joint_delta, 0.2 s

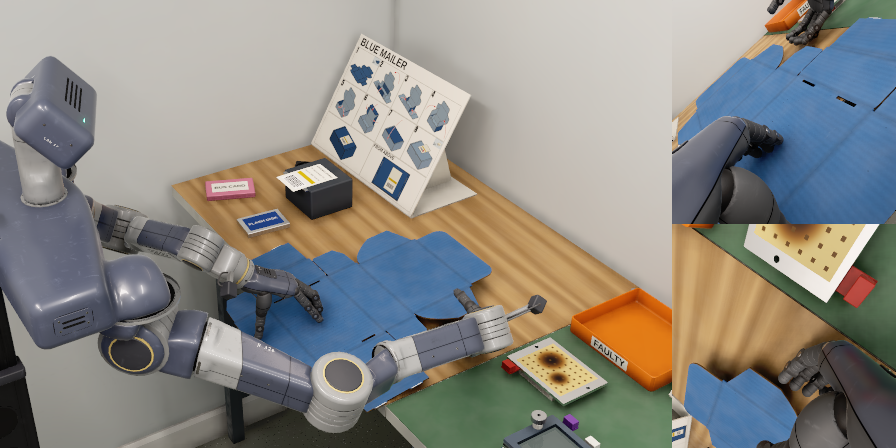R joints 37 75 -78 37 121 -65 82, 704 -205 70, 27 96 -6, 27 -14 -95, 60, tips 15 9 124, 21 84 126, 4 85 125, -12 85 122, -27 89 109. L joints 34 51 -90 116 15 -77 58, 447 0 10, 16 -12 -98, -93 32 -19, 96, tips 15 13 123, 21 -106 124, 4 -106 125, -13 -107 122, -28 -104 102. Torso joints 518. Base. Camera -308 -1372 1221, 45 72 -53, 85 -53 0

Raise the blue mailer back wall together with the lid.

R500500499503498504505494t500508500i500496500m500498500r500495500l499494500 L533472422517368534533500t500499500i500501500m500501500 B500500500
